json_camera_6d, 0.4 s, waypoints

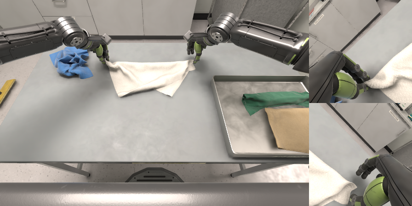R 172 -209 666, 0 52 86, -20 -84 51, 42, tips 15 18 124, 24 75 125, 6 76 125, -10 40 66, -22 39 60. L -222 -194 663, 0 53 85, -15 84 -52, 0, tips 15 -35 126, 27 -49 125, 6 -50 127, -10 -43 56, -22 -41 51. Base. Head 0 58. Camera 1326, 0 -53 -85
{"right": {"position": [0.172, -0.209, 0.666], "rotation": [-0.980, 0.171, -0.106, -0.201, -0.838, 0.507], "gripper": 0.042, "thumb": [0.015, 0.018, 0.124], "index": [0.024, 0.075, 0.125], "middle": [0.006, 0.076, 0.125], "ring": [-0.010, 0.040, 0.066], "little": [-0.022, 0.039, 0.060]}, "left": {"position": [-0.222, -0.194, 0.663], "rotation": [0.989, 0.125, -0.077, -0.146, 0.842, -0.519], "gripper": 0.000, "thumb": [0.015, -0.035, 0.126], "index": [0.027, -0.049, 0.125], "middle": [0.006, -0.050, 0.127], "ring": [-0.010, -0.043, 0.056], "little": [-0.022, -0.041, 0.051]}, "base": [0.000, 0.000, 0.000], "head": [0.000, 1.012]}

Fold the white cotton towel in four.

{"right": {"position": [0.178, -0.229, 0.634], "rotation": [-0.979, 0.171, -0.107, -0.201, -0.837, 0.508], "gripper": 0.042, "thumb": [0.015, 0.018, 0.124], "index": [0.023, 0.076, 0.125], "middle": [0.007, 0.077, 0.125], "ring": [-0.010, 0.040, 0.066], "little": [-0.021, 0.039, 0.060]}, "left": {"position": [-0.222, -0.194, 0.663], "rotation": [0.989, 0.127, -0.079, -0.150, 0.841, -0.520], "gripper": 0.000, "thumb": [0.019, -0.069, 0.111], "index": [0.020, -0.035, 0.119], "middle": [0.005, -0.033, 0.117], "ring": [-0.010, -0.044, 0.055], "little": [-0.022, -0.041, 0.051]}, "base": [0.000, 0.000, 0.000], "head": [0.000, 1.012]}
